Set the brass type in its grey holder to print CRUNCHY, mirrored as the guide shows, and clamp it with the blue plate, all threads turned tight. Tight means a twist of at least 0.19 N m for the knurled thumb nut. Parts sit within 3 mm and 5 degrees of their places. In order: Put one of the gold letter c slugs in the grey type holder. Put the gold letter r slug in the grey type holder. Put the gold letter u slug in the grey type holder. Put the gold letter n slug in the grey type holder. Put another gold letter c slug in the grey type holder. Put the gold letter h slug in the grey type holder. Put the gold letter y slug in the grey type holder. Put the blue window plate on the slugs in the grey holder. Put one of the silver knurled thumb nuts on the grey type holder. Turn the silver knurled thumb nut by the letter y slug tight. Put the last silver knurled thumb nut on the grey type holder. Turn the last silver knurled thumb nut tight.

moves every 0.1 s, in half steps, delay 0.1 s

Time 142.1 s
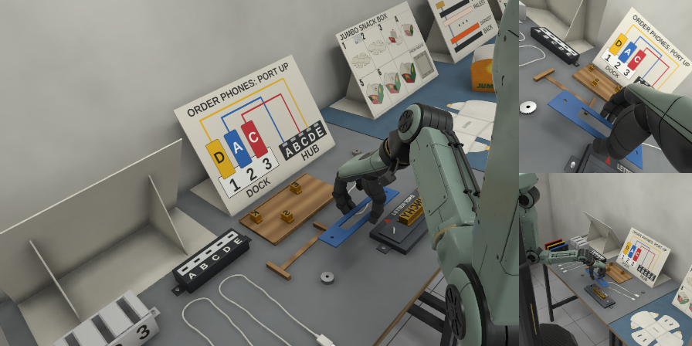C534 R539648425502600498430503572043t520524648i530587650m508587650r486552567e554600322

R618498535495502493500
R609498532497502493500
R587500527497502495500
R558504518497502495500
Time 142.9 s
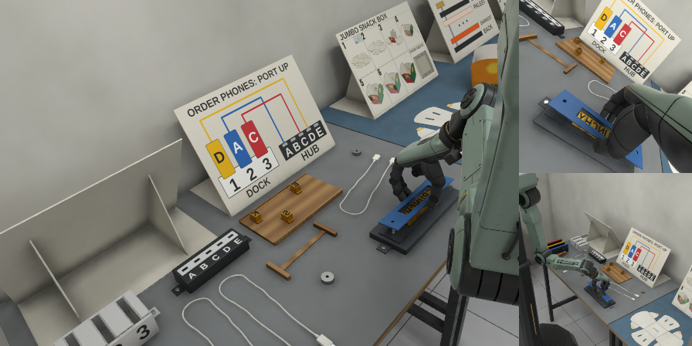C534 R570650434505600494432508573043t520524648i530587650m508587650r486552567e560599339

hold
hold
R498500500502500498500
R498502500503498496500
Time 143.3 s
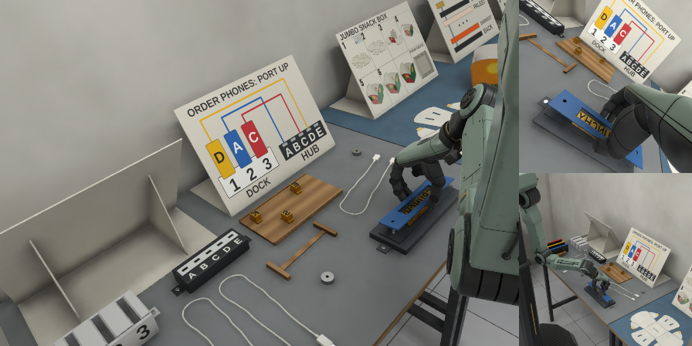C534 R570650434506600494432508573043t520524648i530587650m508587650r486552567e560599339

R500502498503498496500
R500504498
R500504500
R500504500
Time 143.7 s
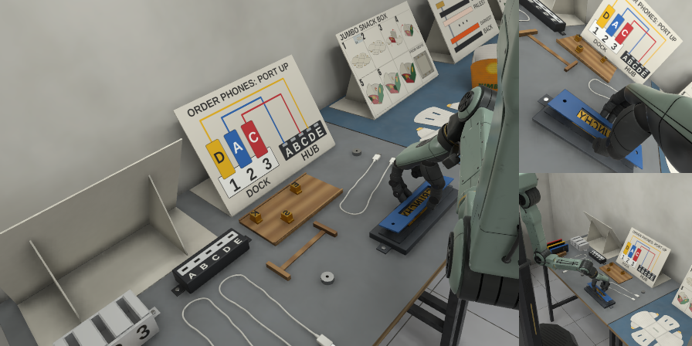C534 R570651434508600496432509573043t520524648i530587650m508587650r486552567e559599338

hold
R500500498
R503500496504500503500
R503500496507500507500
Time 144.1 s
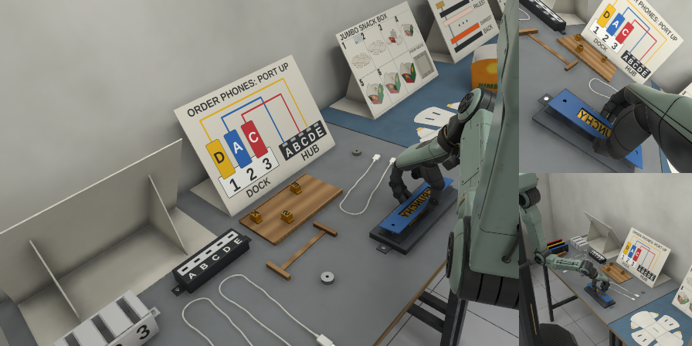C534 R570652434508600495432509573043t520524648i530587650m508587650r486552567e559599338

R503498496511500510500
R502500498511500510500
R500502498
R500504500502500502500
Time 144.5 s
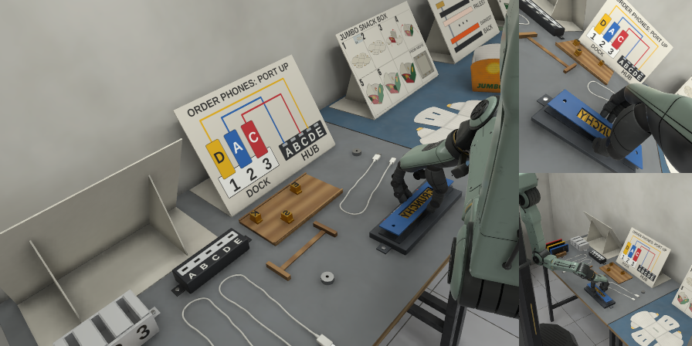C534 R570652434501600503431499573043t520524648i530587650m508587650r486552567e559599335

R500504500
R500504500
R500506500
R500506500
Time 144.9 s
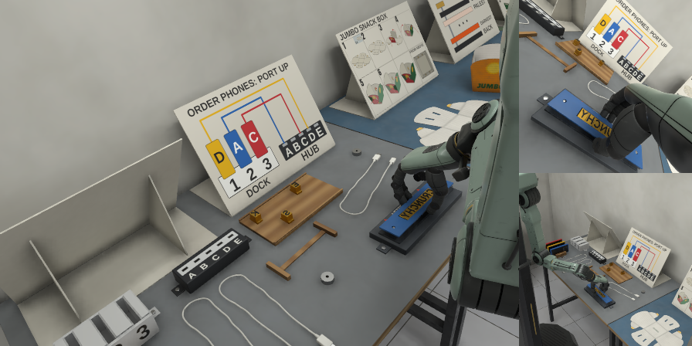C534 R570653434500600503431498573043t520524648i530586650m508587650r486552567e559599335

R500506500
R500504500
R500502500
hold
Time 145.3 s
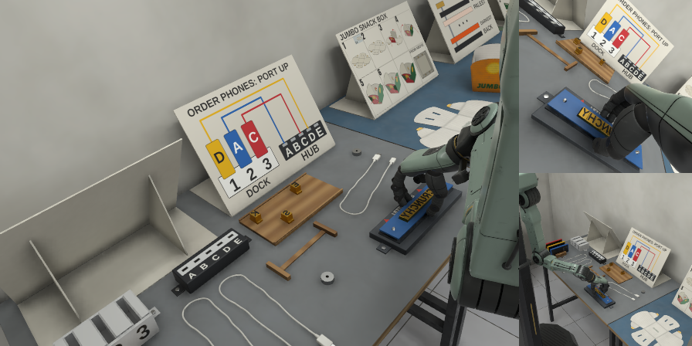C534 R570655434501600503431498573043t520524648i530586650m508587650r486552567e559599335

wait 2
Rt500506499i500497500m500497499
Rt500501500i500499500m500499500
Rt500499500i500501500m500501500
R498494498
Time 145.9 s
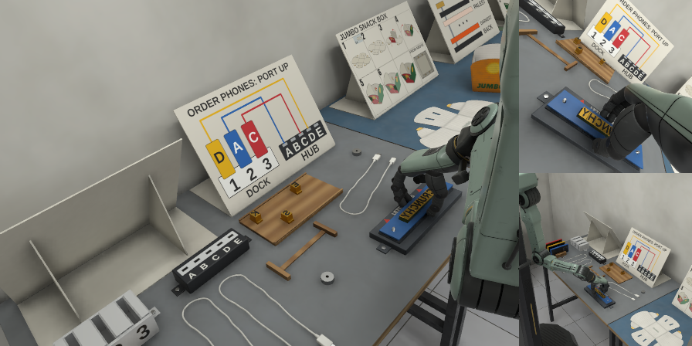C534 R570655434501600503431498573045t520523649i530587650m508587650r486552567e559599335

R498480498t500499500i500502500m500502500
R500466500m500502500r500500501
R500460500t500495500i500505500m500506500r500498505
R500464500t500495500i500506500m500507500r500499506
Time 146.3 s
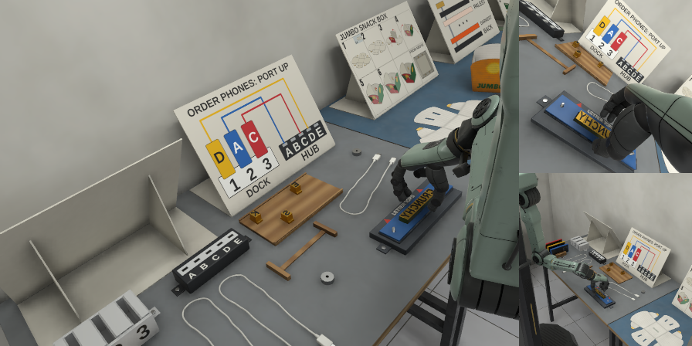C534 R570650434501600503431498573048t520522649i530589650m508589650r486552568e559599335

R500478500r500499506
Ri500503500r501499506
Rr501498505
Rr501498505
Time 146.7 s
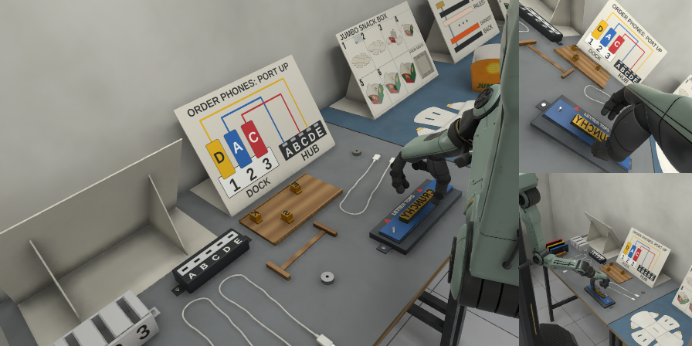C534 R570646434501600503431498573058t520518649i530594650m508596650r486550576e559599336

hold
Rt500496501i499505501m499494497
Rt500487502i496515502m498475485
Rt500478500i493522500m499460463
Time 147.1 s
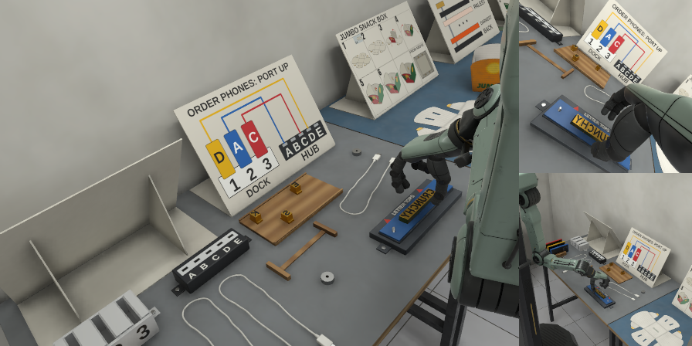C534 R570646434501600503431498573060t519515649i530598651m508592648r487548580e559599336

Rt500478499i492519499m500465453
Rt500482497i493515496m502482460
Rm501498478
Rm501499489
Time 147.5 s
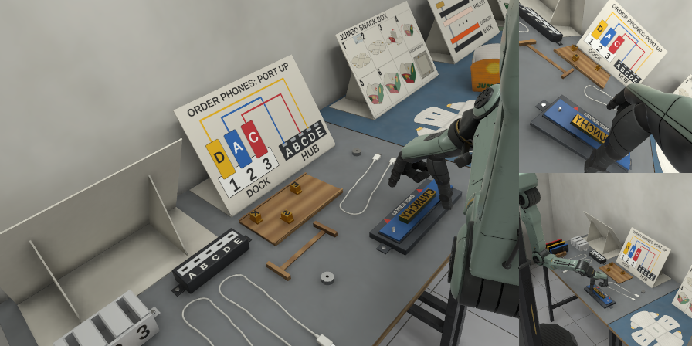C534 R570646434501600503431498573078t519490648i521621650m508552598r487548580e559599336

Rm500500494
Rt500506501i499501500m500499497
R491500495500496500500t500509501i499498500
R480500487500492500500t500512501i500494500
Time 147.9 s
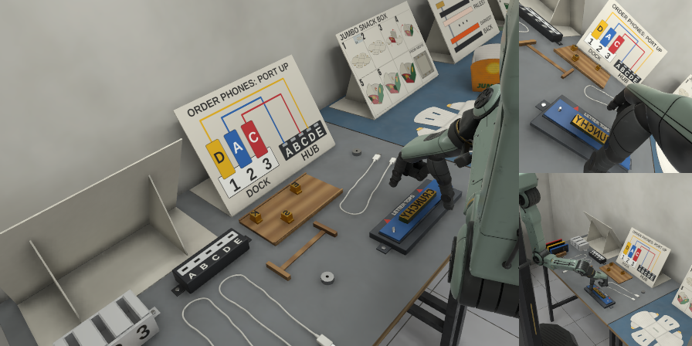C534 R570646434501600503431498573078t519489648i520620650m508553590r487548580e559599336

R459500474500482500500t500511501i500491500
R439500459500472500500t500511500i500490499
R423500448500466502500t500511500i500490500
R413500443498462502500t500510496i500490496
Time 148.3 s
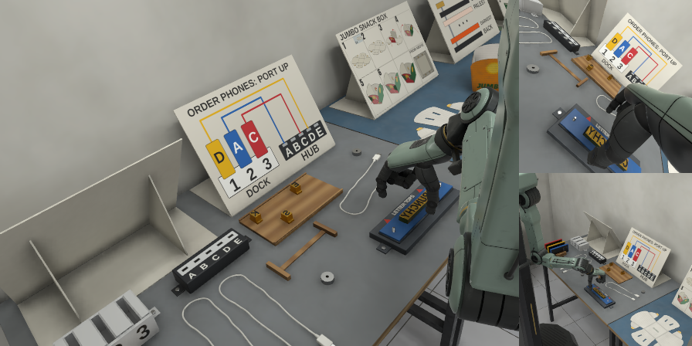C534 R559646427500600503420498560056t520505649i519608650m508552590r487548580e557599332

R408500440498458502500t500511490i500489491
R408500440498458502500t501511484i501490486
R408500440498458502500i502491484
R408502440498458502500t502505489i503491489
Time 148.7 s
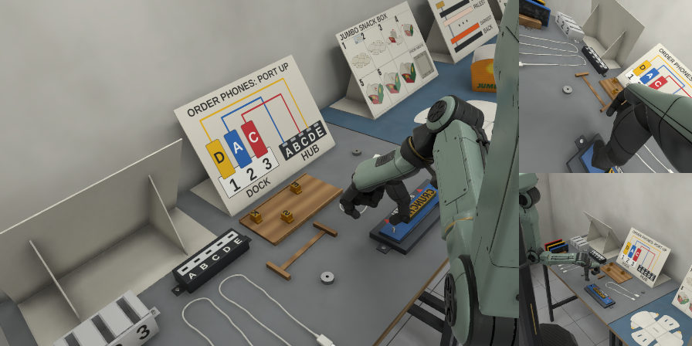C534 R539646414500600502406499533034t520520636i520593638m508552590r487548580e554600324

R407508442497460504500t501506495i501496495
R411518445497462504500t501505497i500497499
R426534453498468502500i500497500
R445546464498476502500
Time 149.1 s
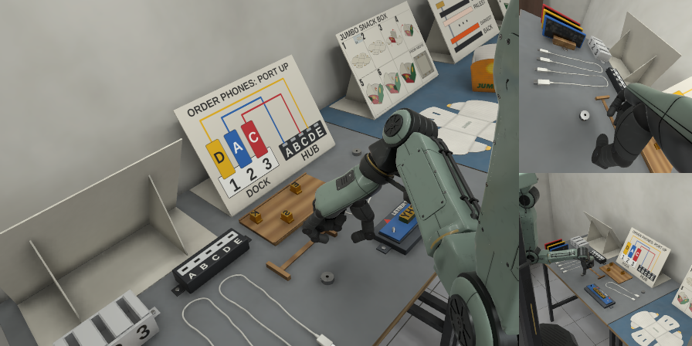C534 R519649401499600501400499504025t522526629i522587630m508552590r487548580e555599320

R467542479497484504500
R485530490
R496516497t500502499i500497499m500500498r500500499
Rt500502500i500501500m500500499r499500500
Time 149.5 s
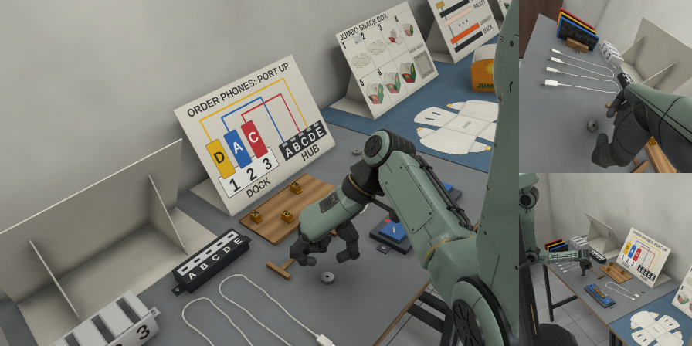C534 R513656397499600500400499494023t522526629i522584630m508552590r487548580e555599319

Rt500501500i500501500m500500501
Rm500500501
hold
R499502496r501500500
R499506490
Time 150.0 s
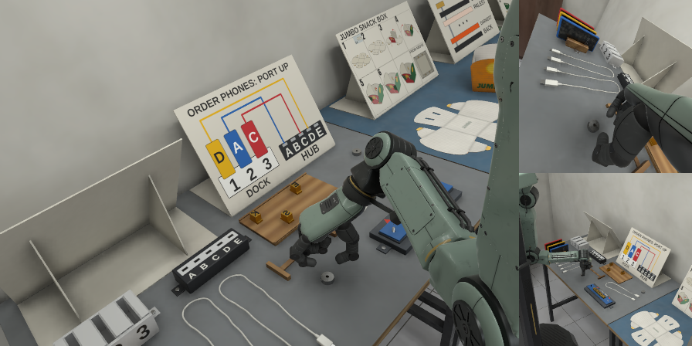C534 R513657397498600499400498494022t522528629i523585630m508552590r486548580e555599319

R498512486502500502500
R498520484
R500528488
R501530494
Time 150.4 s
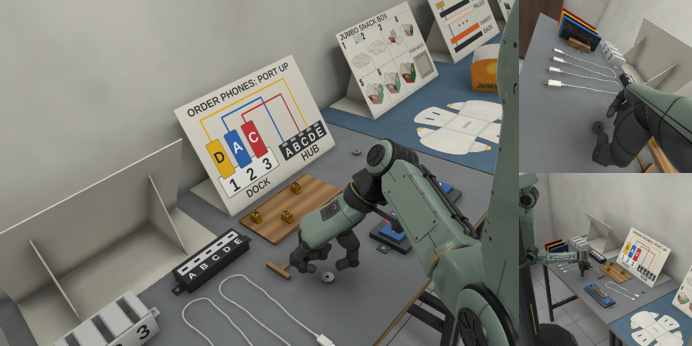C534 R513660394497600500400497494022t522528629i523585630m508553590r487548580e556599316

R500522498
R500514500
R500508500
R500502500
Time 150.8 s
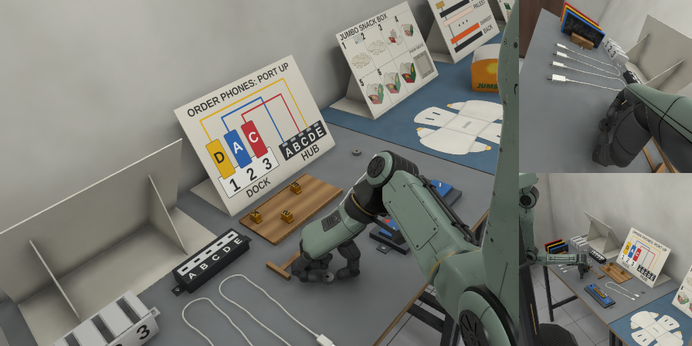C534 R513665394497600500400497494022t522528629i523585630m508553590r487548580e556599316

hold
hold
Rt500503500i500497500
Rt500505500i500495500
hold
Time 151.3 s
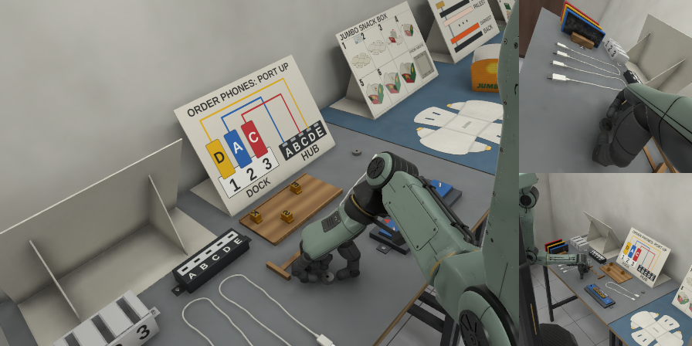C534 R513665394497600500400497494021t522528629i523584630m508553590r487548580e556599316

Ri500495500
Ri500495500
Rt500501500
Rt500502500i501495500
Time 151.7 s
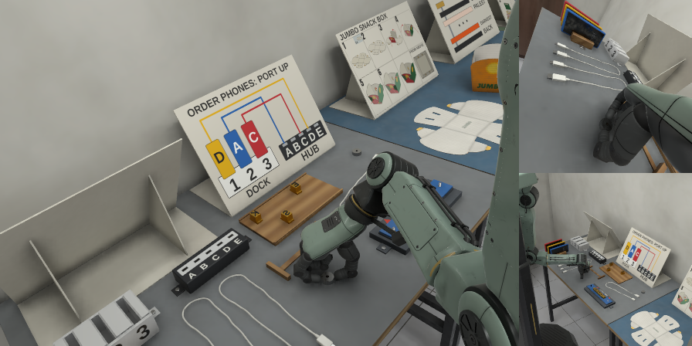C534 R513665394497600500400497494013t522533629i523578630m508552590r487548580e556599316

Rt500499500i500499500
Rt500501499i500498499m500500498r500500498
Rt501503498i501497498m500499496r500500496
hold
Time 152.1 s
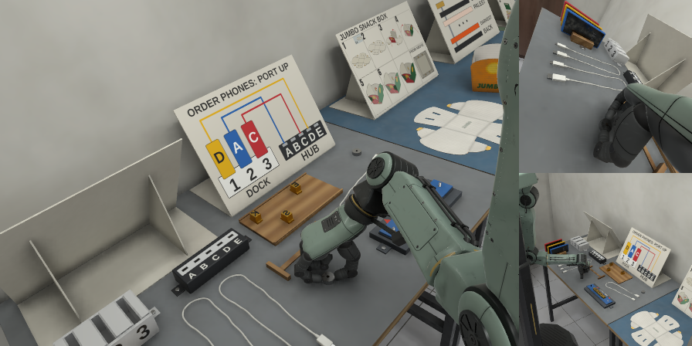C534 R513665394497600500400497494012t522533628i523576630m508552589r487548579e556599316

Rt501504499i501496499m500500496r500500496
Ri500495499m500500496r500500497
Rt499503500m500500496r500500497
Rt499503499m500500496r500500497
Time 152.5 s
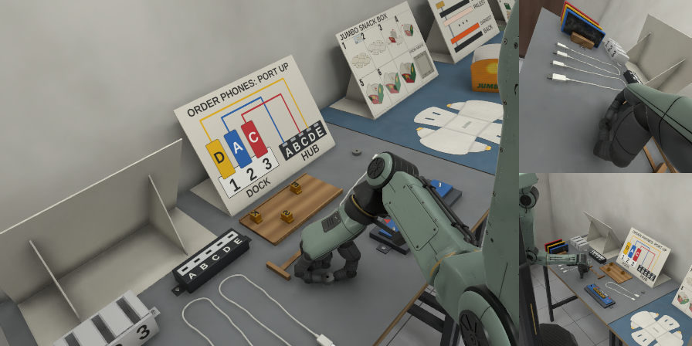C534 R513665394497600500400497494010t523535628i524576630m508552584r487549574e556599316

R500496500
R500488500m500500496r500501497
R500472500
R500454500m500501497r499501497
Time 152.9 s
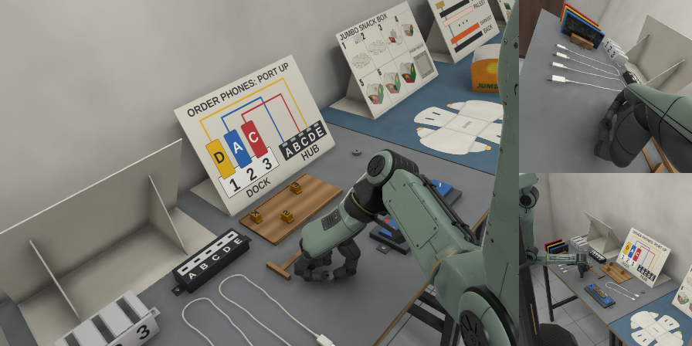C534 R513664394497600500400497494010t522535629i523576631m508552580r487549571e556599315

R506446503500502500500
R519456511500510500500
R535470523498522500500m500501499r500502499
R557486537498538500500
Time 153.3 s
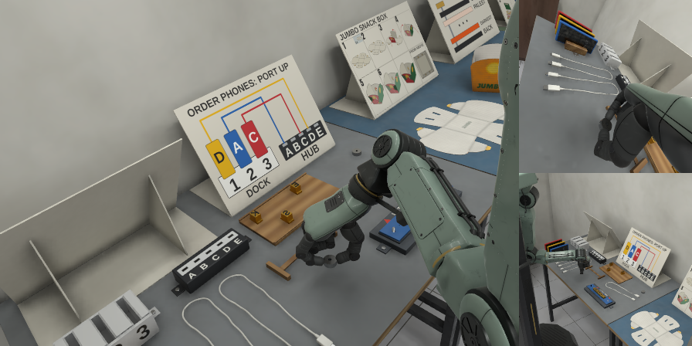C534 R516653395497600501400497500011t522535629i523576631m508553577r486550568e556599315

R578496548500550500500
R591502554500558498500
R597502556500560498500
R595500556501560496500
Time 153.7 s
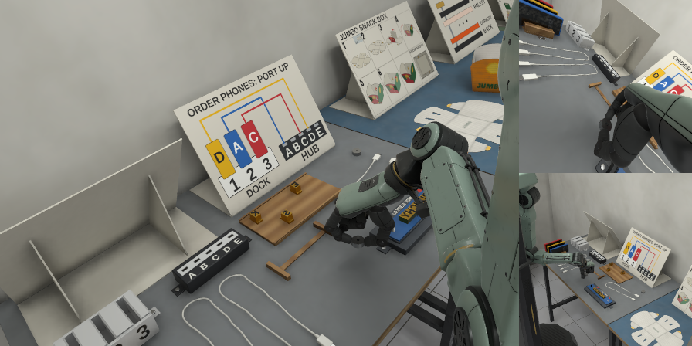C534 R533652406497600501408497538011t522535629i523576631m508554576r486552567e553599314

R585500553501554496500
R569502542501544496500
R548504531500532498500
R526510516500518498500
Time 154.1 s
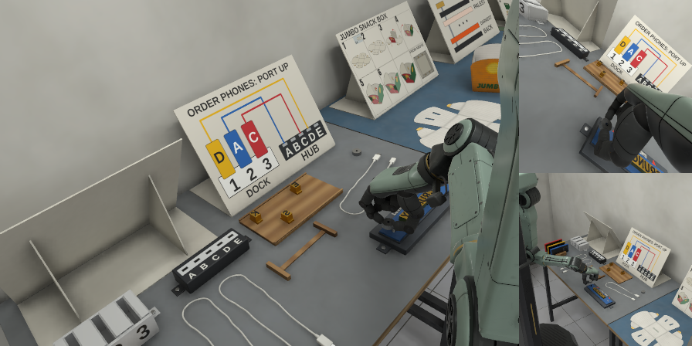C534 R550652416498600501428497569011t522535629i523576631m508554576r486552567e552599316

R509512505
R502508500
hold
R500500500502500498500
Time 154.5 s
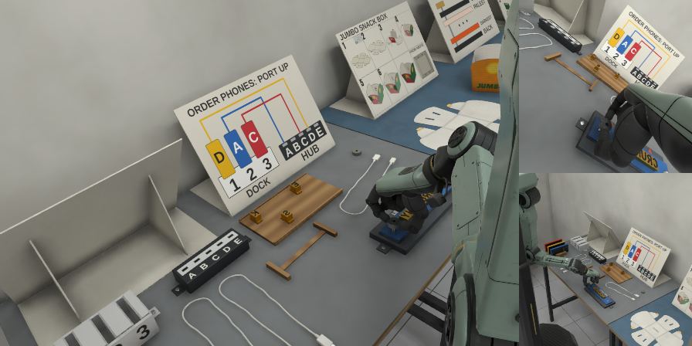C534 R553654417498600501431498572011t522535629i523576631m508554576r486552567e552599317

hold
hold
R500502500
R498504500498500500500
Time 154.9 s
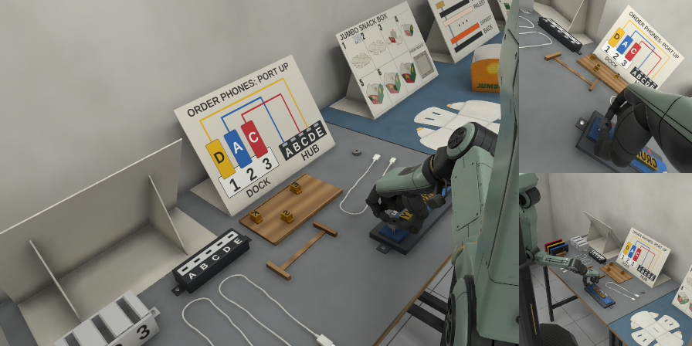C534 R553654417499600502431497573011t522535629i523576631m508554576r486552567e551599316

R498506500
R500506500
R502506500
R500506500
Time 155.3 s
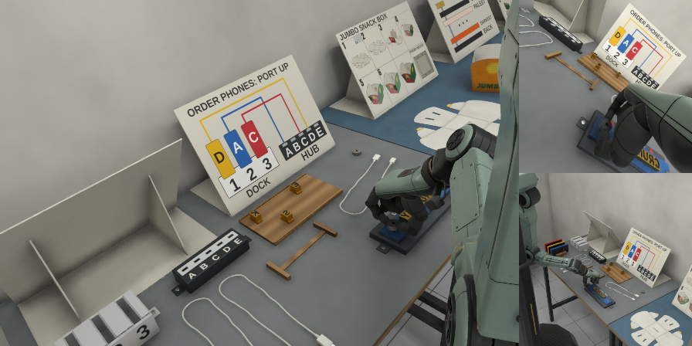C534 R552655417499600501431498573011t522535629i523576631m508554576r486552567e552599316

R500506498
R500506498
R500504500
R500504500
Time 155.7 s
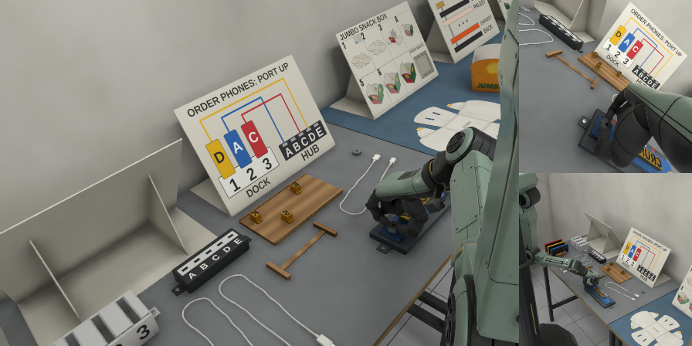C534 R553657417499600501431498572011t522535629i523576631m508554576r486552567e552599316

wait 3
Rt500502499i501496498
R500500500t500501500i500499500
Rt500499500i500501500
hold
Rt500499500i500501500
Rt500499500i500501500
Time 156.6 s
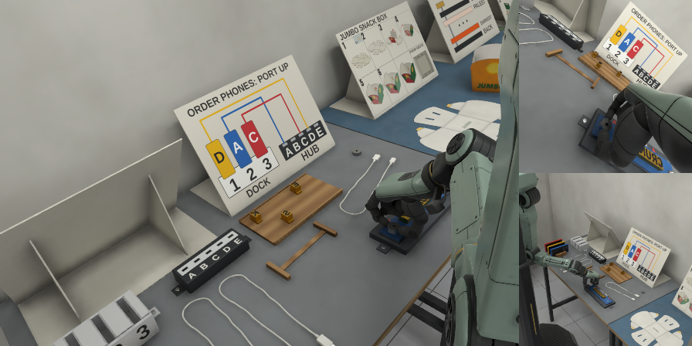C534 R553657417499600501431498573013t522533629i523578631m508554576r486552567e552599316

Rt500496500i500503500
Rt500495500i499504500
Rt500497500m500499502r500499502
Rt500501500m500499507r500498506
Ri500500499r500497508
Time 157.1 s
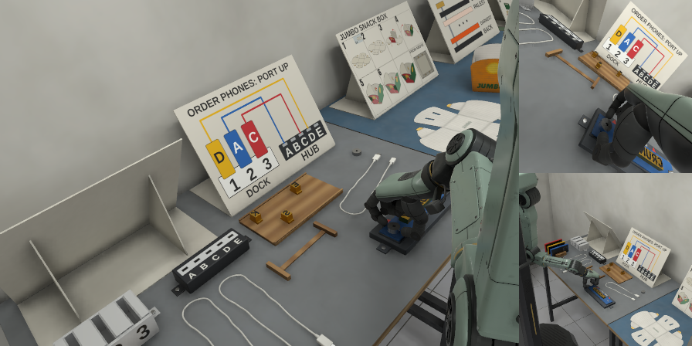C534 R553657417499600501431498573019t522529629i523582631m508553577r486551569e552599316

Rm500500507r500498508
Rm500500507r500499506
R507502493r500500504
R516502490502500502500m500500504
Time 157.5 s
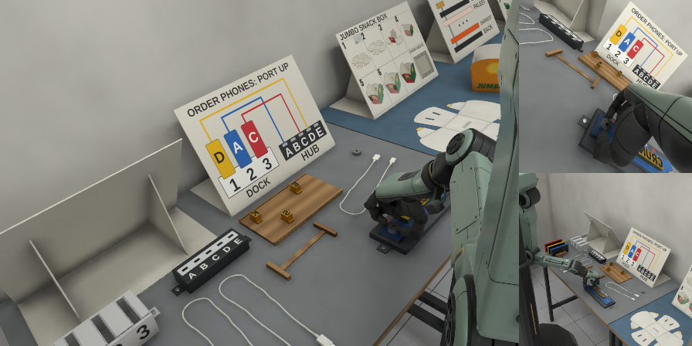C534 R553657417499600501431498572017t522531629i523581630m508553587r486548578e552599316

R529502498
R535502511
R504500529
R466498538i501497499
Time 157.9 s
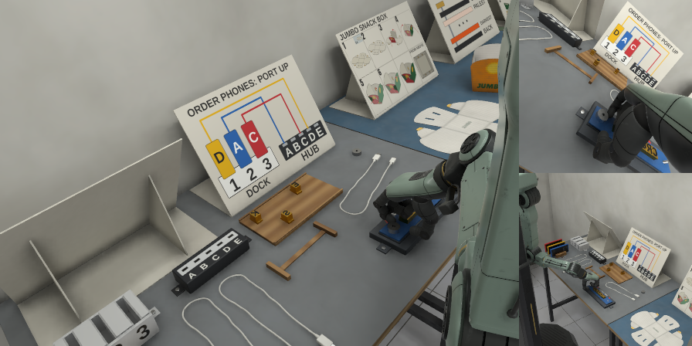C534 R558658418498600502431497573017t522531629i523583631m508553589r486549579e552599318

R460498514i500499500
R466500481
R462500468
R456502467t507502499
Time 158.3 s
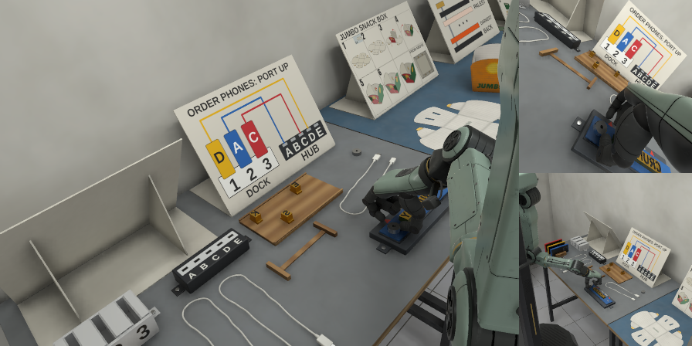C534 R551657420498600502431497572019t516529630i523581630m508553589r486549579e553599319

R485502465t508504497
R525504467t504504497
R538504489t500501499
R536500519
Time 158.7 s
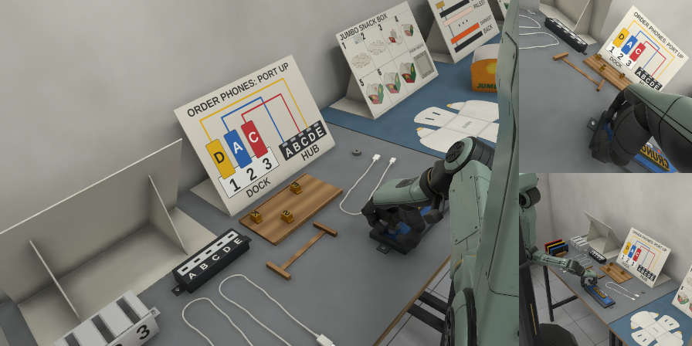C534 R551658413498600502431497573016t524532628i523581630m508553589r486549579e550598311

R538498528t498499501
R539500526i500497499
R506500531i500495498
R469498536
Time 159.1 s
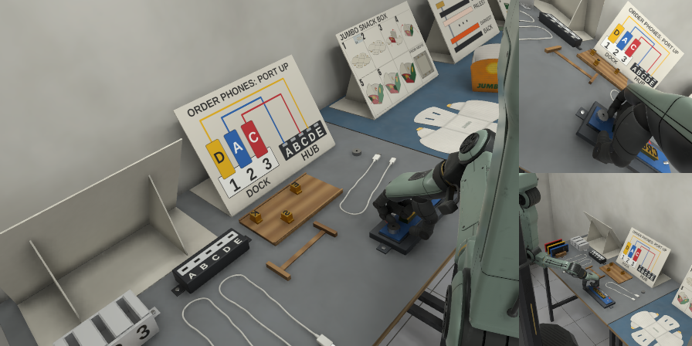C534 R558658418498600502431497573018t522531629i523582631m508553589r486549579e552599318

R460496512
R466498481i500500501
R462500470
R458502470t506503499
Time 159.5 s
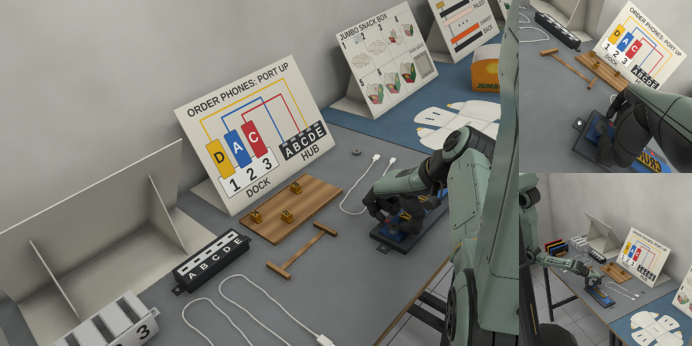C534 R551657419498600502431498572020t517528630i523581630m508553589r486549579e552599318

R486502468t506505498
R525504467t503505498
R540502490t500501499
R536500519t499499500
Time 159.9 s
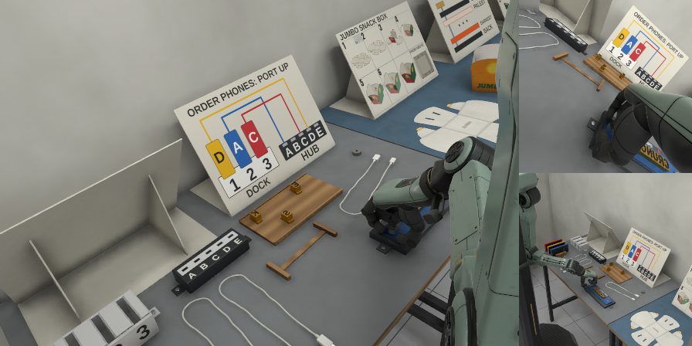C534 R551658413498600502431497573016t524532629i523581631m508553589r486549579e550598311

R538500528i500499499
R539500526
R506500531i500495498
R467498536i500497499
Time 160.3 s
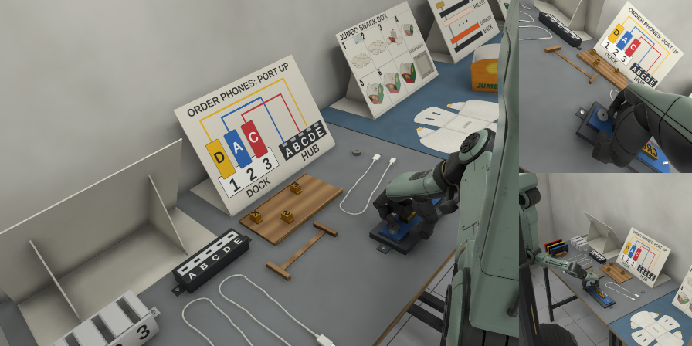C534 R558658418498600502431497572018t523531629i523583631m508553589r486549579e552599318

R458498512i500499500
R466498481i500501500
R462500470i500501500
R456502469t506502499
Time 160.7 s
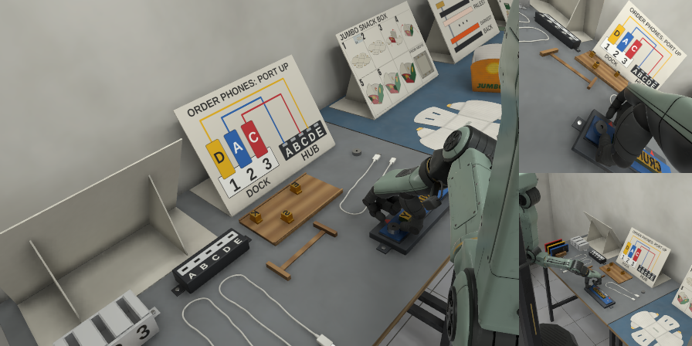C534 R552657419498600502431498572019t517528630i523581630m508553589r486549579e553599318

R485504465t506504497
R525504465t503504497
R540502490t500501499
R535498521t499500501
